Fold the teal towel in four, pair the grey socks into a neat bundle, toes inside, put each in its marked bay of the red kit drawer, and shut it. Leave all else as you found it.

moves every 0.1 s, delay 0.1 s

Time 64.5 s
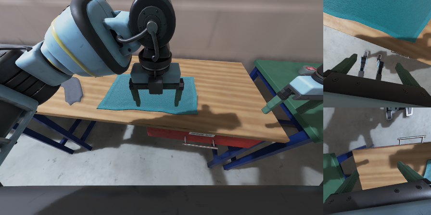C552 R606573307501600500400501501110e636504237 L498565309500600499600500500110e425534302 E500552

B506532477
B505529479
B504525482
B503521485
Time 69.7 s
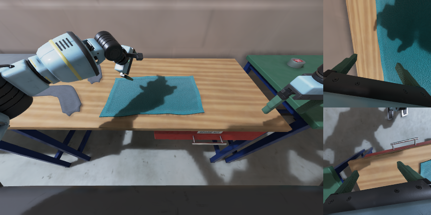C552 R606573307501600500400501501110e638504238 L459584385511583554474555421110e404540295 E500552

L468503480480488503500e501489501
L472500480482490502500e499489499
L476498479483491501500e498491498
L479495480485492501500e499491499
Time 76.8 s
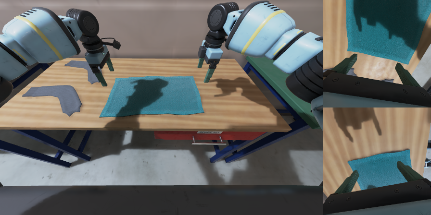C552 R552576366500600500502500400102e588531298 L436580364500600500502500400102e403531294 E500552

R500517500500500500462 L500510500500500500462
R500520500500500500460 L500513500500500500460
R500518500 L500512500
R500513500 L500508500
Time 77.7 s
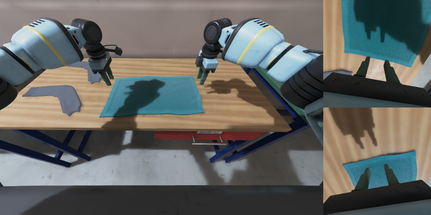C552 R552586366500600500502500400040e589536298 L436586363500600500502500400040e403534294 E500552

R498508498 L499508498
R497515497 L498516497
R496521497500499500500e502507499 L497523496
R496524497 L497526495
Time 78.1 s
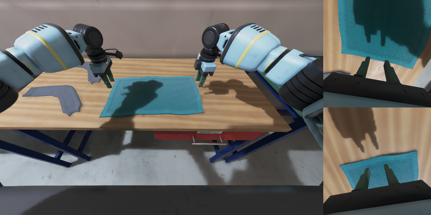C552 R551592364500600500502500400040e590538298 L435592362500600500502500400040e401537293 E500552

R497524497 L498525496
R498522498 L499523497
R499519500 L500519499
R499517500 L500517500
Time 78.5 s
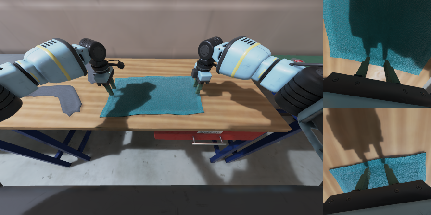C552 R550601364500600500502500400040e590543298 L434602361500600500502500400040e400542292 E500552

R499515500 L500515500
R500511500 L500511500
R500509500 L500510500
L500510500
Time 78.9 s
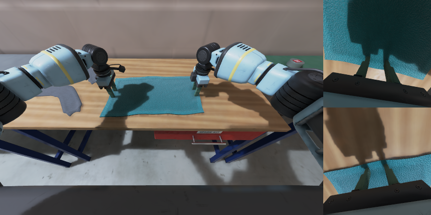C551 R550605364500600501502501400040e589545298 L434605362500600500502500400040e400544293 E500552

R500509500
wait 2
R500506500 L500507500
R500504500500500500490 L500504500500500500490
R500503500500500500490 L500503500500500500490
R500503500500500500490 L500503500500500500490
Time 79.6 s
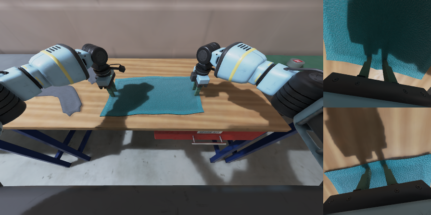C551 R550604364500600501503501400031e590545298 L434605361500600500502500400030e400544292 E500552

R500504501500500500490 L500504500500500500490
R500504501500500500490 L499504501500499500490
R501503501500500500490 L499504501499499500490e501497500
R501504500500500500492 L499504500499500500494
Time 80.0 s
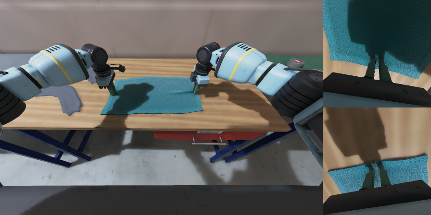C551 R550604364500600501503501400011e590545298 L434605361500600500503500400012e400543293 E500552

R501504500500500499494 L499504500500500500494
R501503500499500499500
L499504501500500501500
hold
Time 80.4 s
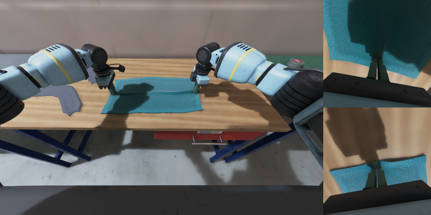C551 R550604364500600501503501400005e589545298 L435605361500600500503500400005e400543292 E500552

L499504500500500501490
R500504500500500500490 L499504500500500500500
hold
R501503500 L499503500
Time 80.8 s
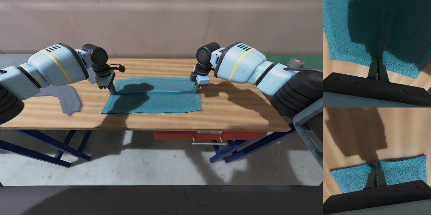C551 R550604364500600501503501400004e590545298 L434605361500600501502501400004e399543292 E500552

R501499500 L499499501
R501492500 L499493501
R501480500 L499481500
R500469500e501482501 L499469499
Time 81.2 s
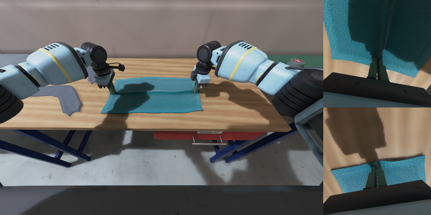C552 R550600364500600501503501400004e590543297 L434601361500600500502500400004e399541292 E500552

R500463500e501479499 L499462501
R500461502502500500500e500480501 L499461503501500501500
R501460507504500500500e501480498 L500460506504500501500
R501461509506500500500e500481499 L500461508506500500500
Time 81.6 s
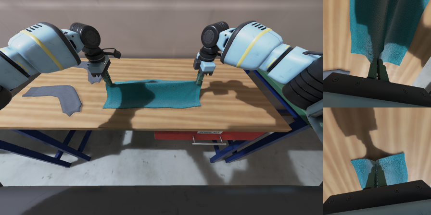C552 R550584365500600504503504400004e590534297 L434584362500600503502503400004e399534292 E500552

R499460511508500500500e499479499 L499460511508500500500
R499464511508500500500 L499464511508500500500
R500473509506500500500 L500473508506500500500
R501484505504500500500 L500484505504500501500
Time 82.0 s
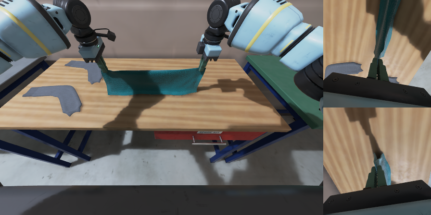C551 R550568370500599514503514401004e590527297 L434569367500599514502514401004e399527291 E500552

R500493503 L500493503
hold
R500500500
hold
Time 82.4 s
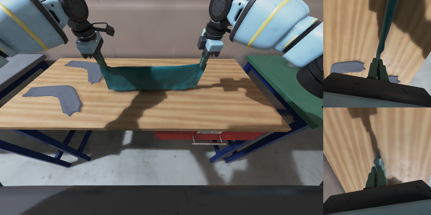C552 R550567370500599515503515401004e590526297 L434567367499599515502515401004e400526291 E500552

hold
R501504496 L500503496
R501508491501500500500 L500507491501500500500
R501513484502500500500 L500513484502500500500
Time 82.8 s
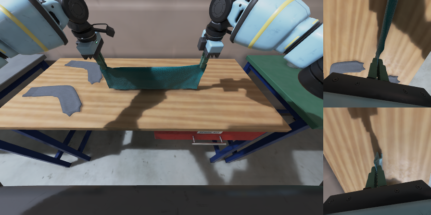C552 R550569368500599516503516401004e592527296 L434569365499599515502515401004e398527290 E500552

R500518477503500500500 L500518477503500500500
R501522473504500500500 L500522473504500500500e473508483
R501523473505500500500 L500523473505500500500
R502523474507500500500e528508485 L500523474507500500500
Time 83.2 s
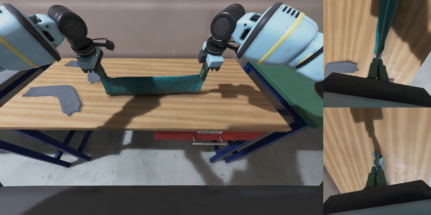C552 R550577358500598522503522402004e604531291 L434577355499598521502521402004e387531283 E500552

R501524474510500501500 L500524474510500500500
R501524474513500501500 L501524474513500500500
R501525474513500500500 L501524474514500500500
R501521476513500501500 L501521476514500500500
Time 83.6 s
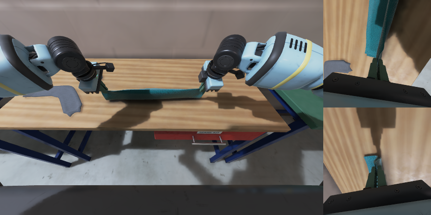C552 R551588347500592538502538408004e616537284 L435588344499592538502538408004e376537274 E500552

R501520477513500501500 L500520477513500500500
R501519478512500500500 L500519478512500500500
R501519479512500500500 L501518479511500500500
R501518480511500500500 L501517480511500500500
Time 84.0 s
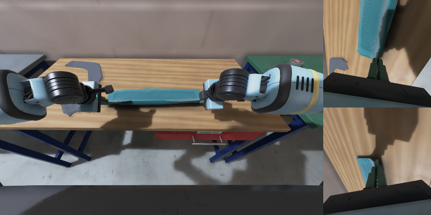C552 R551596337499584555502555416004e623543278 L435597334499584554502555416004e370542265 E500552

R501516481510500500500 L500515482510500500500
R500511486508500500500 L500511486508500500500
R500507492505500500526 L500507491505500500526
R500503497e503501499 L500503497
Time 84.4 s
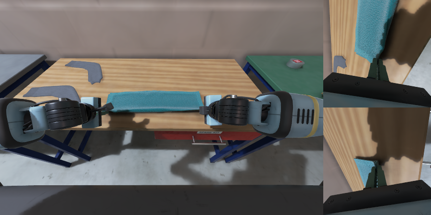C552 R551602331499577564502564423013e625548275 L435602328499577564502564423008e367546261 E500552

Re501498501 L500501499e500499501
R500500500500500500500 L500500500
R500500499
R500499495499500500500 L500499496499500500500
